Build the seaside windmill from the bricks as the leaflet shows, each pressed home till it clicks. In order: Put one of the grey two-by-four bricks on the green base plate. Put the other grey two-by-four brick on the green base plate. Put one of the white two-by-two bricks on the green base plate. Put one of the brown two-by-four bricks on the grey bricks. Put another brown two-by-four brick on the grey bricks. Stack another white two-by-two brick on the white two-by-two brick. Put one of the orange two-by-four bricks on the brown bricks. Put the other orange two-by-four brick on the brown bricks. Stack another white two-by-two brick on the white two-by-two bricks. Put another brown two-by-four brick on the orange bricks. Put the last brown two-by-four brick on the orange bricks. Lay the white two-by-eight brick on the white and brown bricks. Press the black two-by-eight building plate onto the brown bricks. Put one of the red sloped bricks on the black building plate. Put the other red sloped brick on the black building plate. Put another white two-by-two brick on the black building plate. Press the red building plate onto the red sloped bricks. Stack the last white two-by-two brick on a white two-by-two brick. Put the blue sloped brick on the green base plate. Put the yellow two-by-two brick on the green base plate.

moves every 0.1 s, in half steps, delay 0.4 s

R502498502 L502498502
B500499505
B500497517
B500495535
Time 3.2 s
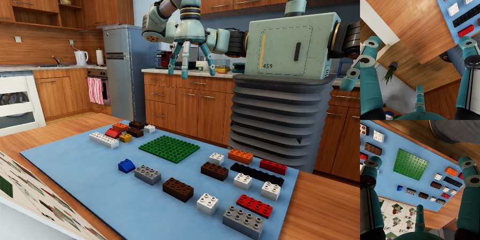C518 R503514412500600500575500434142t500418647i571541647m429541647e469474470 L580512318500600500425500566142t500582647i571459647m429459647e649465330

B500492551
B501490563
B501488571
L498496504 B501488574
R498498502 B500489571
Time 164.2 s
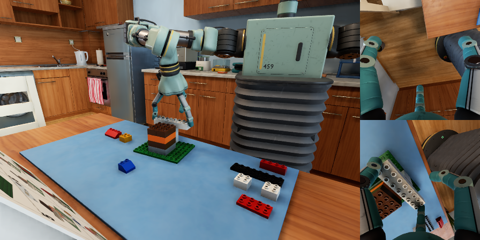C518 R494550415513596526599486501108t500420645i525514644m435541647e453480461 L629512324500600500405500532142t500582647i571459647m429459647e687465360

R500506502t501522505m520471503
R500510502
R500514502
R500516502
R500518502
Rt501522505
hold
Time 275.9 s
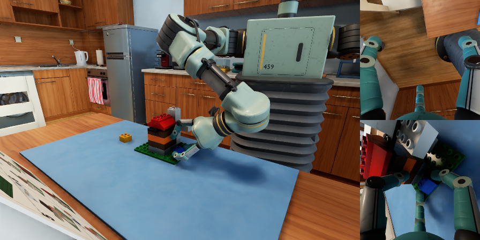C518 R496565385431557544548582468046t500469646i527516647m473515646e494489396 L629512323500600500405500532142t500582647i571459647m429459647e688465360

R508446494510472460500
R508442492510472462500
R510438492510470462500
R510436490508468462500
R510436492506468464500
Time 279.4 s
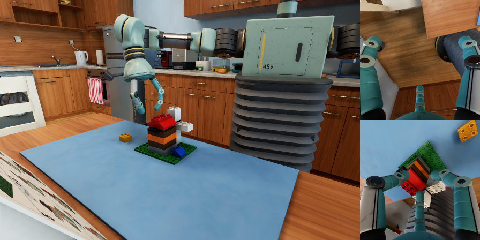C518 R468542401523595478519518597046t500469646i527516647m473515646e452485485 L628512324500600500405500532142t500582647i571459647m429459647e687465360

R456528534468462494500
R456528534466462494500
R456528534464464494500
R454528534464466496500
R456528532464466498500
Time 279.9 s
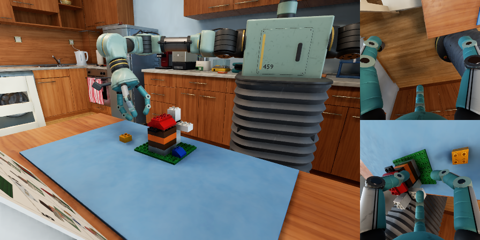C518 R459547407537588469496535594046t500469646i527516647m473515646e454489494 L628512324500600500405500532142t500582647i571459647m429459647e687465360

R458526532462466498500
R464522528460468498500
R468520526460470498500
R472518524460470500500
R474516520458472500500
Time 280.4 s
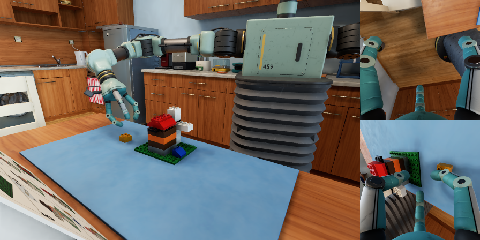C518 R449554413551576459474559577046t500469646i527516647m473515646e454491496 L628512324500600500405500532142t500582647i571459647m429459647e687465360

R480512516458472502500
R484510514458476502500
R492504508470482502500
hold
R502498502
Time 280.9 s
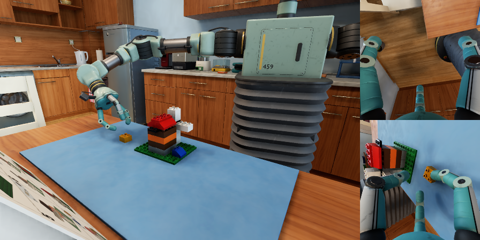C518 R442558418562561451462578550046t500469646i527516647m473515646e453493489 L628512324500600500405500532142t500582647i571459647m429459647e687466360

R502496502
hold
hold
R514504492
R524510484
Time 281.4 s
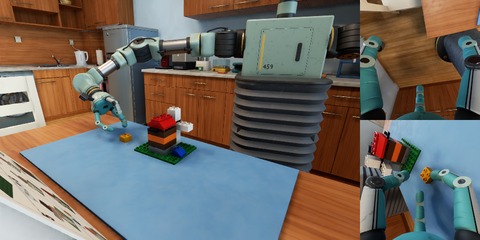C518 R440560419567553448458585533046t500469646i527516647m473515646e452495485 L628512324500600500405500532142t500582647i571459647m429459647e687466360

R536516476
R538518474
R530522480
R518524490
R508524498
R504520502
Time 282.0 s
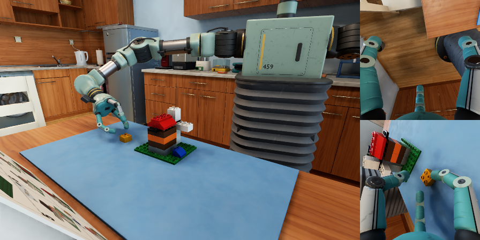C518 R443561417567553448458585533046t500469646i527516647m473515646e452495485 L628512324500600500405500532142t500582647i571459647m429459647e687465360

R502512500
hold
hold
R502496502
hold
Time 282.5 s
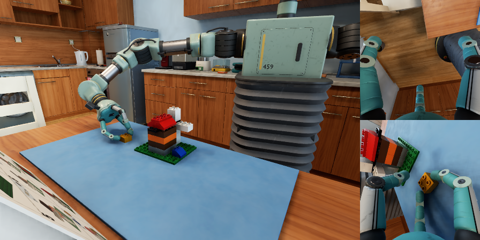C518 R446567415567553448458585533046t500469646i527516647m473515646e452497483 L628512324500600500405500532142t500582647i571459647m429459647e687465360

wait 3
R506494500
hold
hold
R504496500
hold
hold
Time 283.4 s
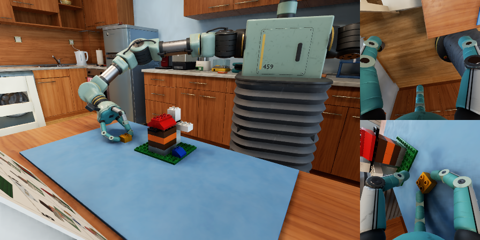C518 R446567415567553448458585533046t500469646i527516647m473515646e452497483 L628512324500600500405500532142t500582647i571459647m429459647e687465360

Rt500507500i494496500m506497500
Rt500511500i490494500m510495500
Rt500511500i490494500m510494500
Rt500511500i489494500m510494500
Rt500500499i496499498m504499498
Rt500505497i487495493m513495494
Rt500511492i477490485m523490486
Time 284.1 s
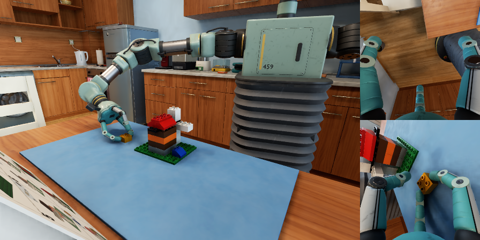C518 R447567414567553448458585533034t500477646i522512647m478513647e452497483 L628512324500600500405500532142t500582647i571459647m429459647e687465360

Rt500518490i470486481m530486481
Rm529488482
Rt500507497i472491484
Rt500505497i472491484
hold
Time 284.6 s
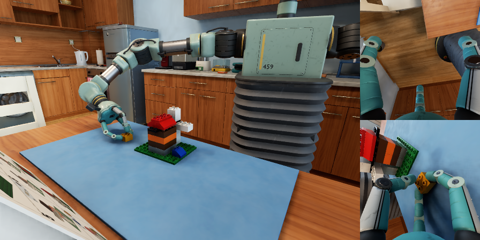C518 R447567414567553448458585533021t500489641i521505645m479506646e452497483 L628512324500600500405500532142t500582647i571459647m429459647e687465360

hold
R502486502m529492484
R502476502
R502462500
R508458498i471492484
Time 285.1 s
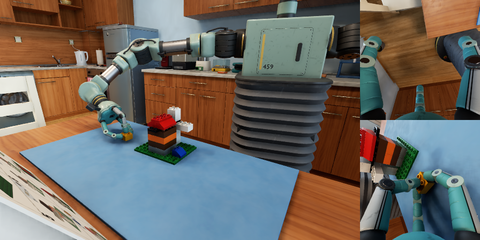C518 R447567414567553448458585533017t500492640i520504645m479504645e452497483 L628512324500600500405500532142t500582647i571459647m429459647e687465360

R530464484498496498500m529493484
R560480467496494496500
R584496453496490494500
R595508447496490494500e496500478
R584512453496490494500i471492483e496502468
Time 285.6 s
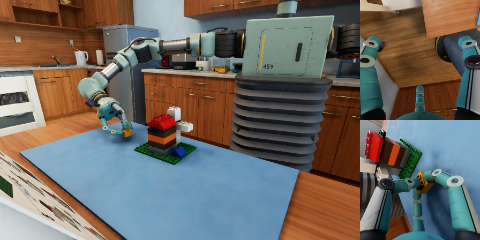C518 R447563414567553448458585533017t500492640i520504645m479504645e452495486 L628512324500600500405500532142t500582647i571459647m429459647e687465360

R568512463496492494500
R542506478
R522502492498498498500
Rm530494483
hold
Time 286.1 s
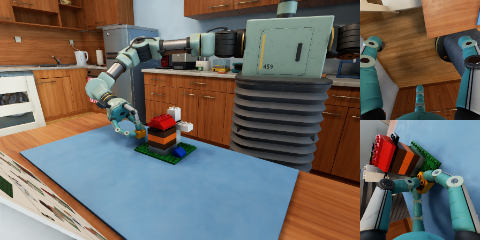C518 R464562405572549451459587528017t500492640i520504645m479504645e452495484 L628512324500600500405500532142t500582647i571459647m429459647e687465360

hold
R504502498502498502500
R506510494502498504500
R508514494t500505498
R506514498502498504500
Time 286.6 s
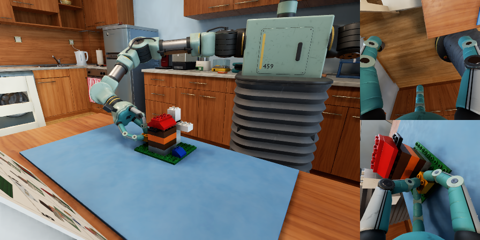C518 R467563403574548452460588526017t500492640i520504645m479505645e452495483 L628512324500600500405500532142t500582647i571459647m429459647e687465360

hold
R502504502
Ri470492483
R502500502
R502500502
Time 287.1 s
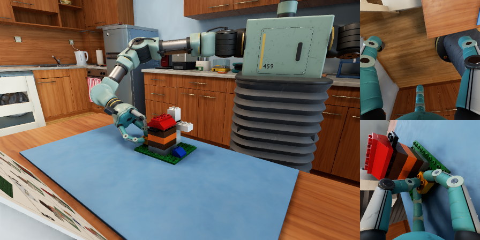C518 R468566402573549453458587527017t500493640i520504645m479505645e452496481 L628512324500600500405500532142t500582647i571459647m429459647e687465360

R502500500
R502500500m530494483
hold
hold
R502502502i470493483
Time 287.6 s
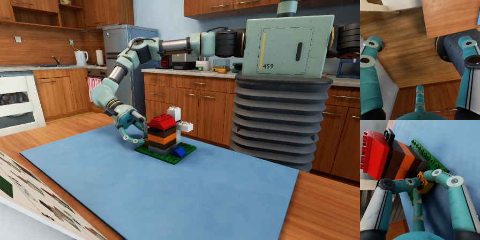C518 R468567402573550454458587527017t500493640i520504645m479505645e452496480 L628512324500600500405500532142t500582647i571459647m429459647e687465360

R502506502
R500510502m531495483
R500516502
R498520504t500505497
R498524504m531496484
hold
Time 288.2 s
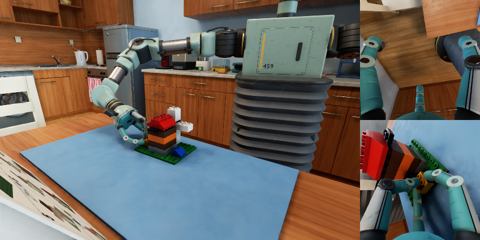C518 R468567402573550454458587527017t500492640i520504645m479505645e452496480 L628512324500600500405500532142t500582647i571459647m429459647e687465360

Rt500507496i472492484m528492484
hold
hold
hold
hold
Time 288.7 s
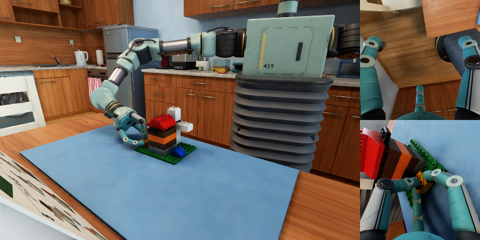C518 R468568403574549453459587526018t500490640i520502644m479503645e452497479 L629511324500600500405500532142t500582647i571459647m429459647e687465360

R504504502
R506494500t500507497i479495489m520493489
R506492500t500502499i492498497m508498497
R506490500t500499500i501500500m499500500
Rt500497500i502501500m498501500
R504486502t500495501i502501500m498501500
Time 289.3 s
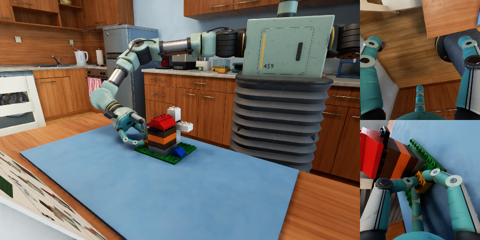C518 R468568403574549453459587526019t500489640i520501644m479501644e452497479 L629512324500600500405500532142t500582647i571459647m429459647e687465360

R502486502t500495501i503502500m497502500
R502486502t500488504i506508501m496508501
R502486500t500487504i505511501m497510501
R502488500t500488504i503510501m498510501
R502488500t500492503
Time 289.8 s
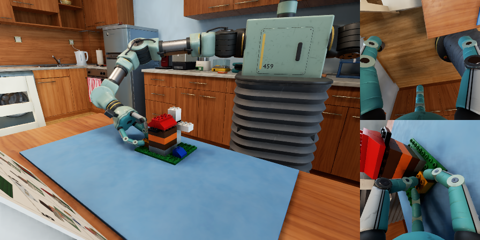C518 R468567402573550454458587527025t500486641i523503645m476503645e452496480 L628511324500600500405500532142t500582647i571459647m429459647e687465360

R502490502i500503501m500504501
Rt500497501
hold
hold
R496482504
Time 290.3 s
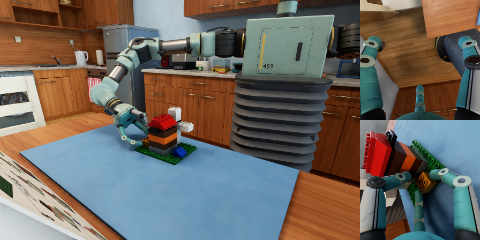C518 R468565402573550454458587527044t500471646i528514646m473514646e452496481 L628512324500600500405500532142t500582647i571459647m429459647e687465360

R490464510
R484448516506500508500
R482440524512500518500t500496500i503503500m496502500
R478436530516500526500t500487500i510507500m489506500
R472432538518500528500t500480500i517511500m482510500
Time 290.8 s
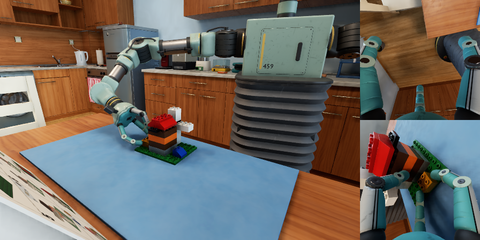C518 R467563403573550454458587527047t500469646i528515647m473515647e452495483 L628512324500600500405500532142t500582647i571459647m429459647e687465360

R468430542518500528500t500480500i517510500m483510500
R466430544518500528500
R468432542518500528500t500494500
R470434540518500528500
R472440536520500528500
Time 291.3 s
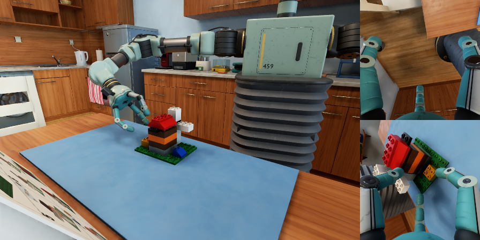C518 R462551409564565460445576535080t500451647i541524647m459524647e454491494 L628511324500600500405500532142t500582647i571459647m429459647e687465360

R476448532520500528500
R482458526520500528500
R488466520518500526500
R494478512512500518500
R498486506506500510500
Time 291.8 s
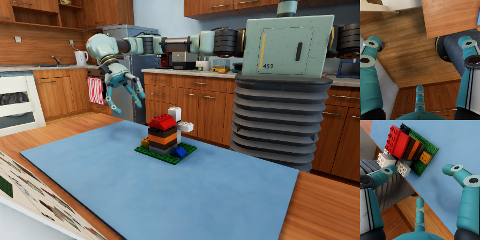C518 R455539417551580468432560543093t500445647i547527647m453527647e455490499 L628512324500600500405500532142t500582647i571459647m429459647e687465360

hold
hold
hold
hold
hold
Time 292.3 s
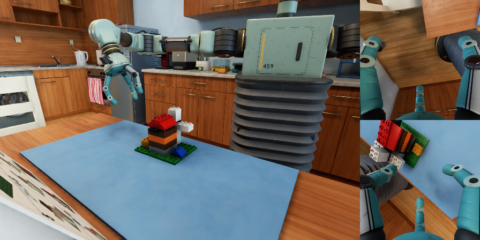C518 R452535420538589476425545548093t500445647i547527647m453527647e455489500 L628512324500600500405500532142t500582647i571459647m429459647e687465360

R504498502
R504500502
hold
hold
hold
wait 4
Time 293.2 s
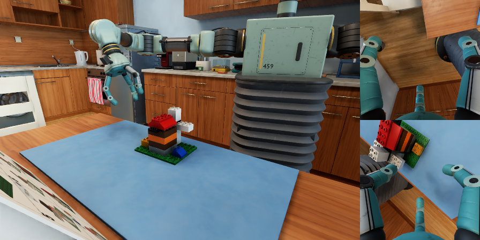C518 R452535420538589476425545548093t500445647i547527647m453527647e455489500 L628512324500600500405500532142t500582647i571459647m429459647e687465360

hold
hold
hold
hold
hold
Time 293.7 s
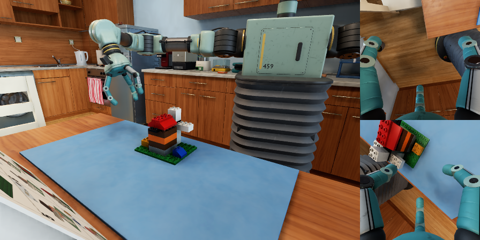C518 R452535420538589476425545548093t500445647i547527647m453527647e455489500 L628512324500600500405500532142t500582647i571459647m429459647e687465360

hold
hold
hold
hold
hold
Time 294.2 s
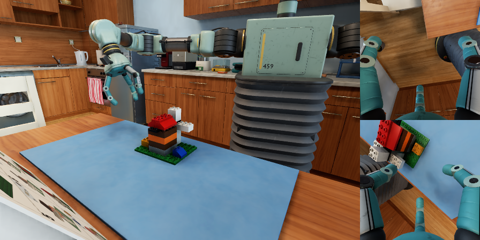C518 R452535420538589476425545548093t500445647i547527647m453527647e455489500 L628512324500600500405500532142t500582647i571459647m429459647e687465360

done
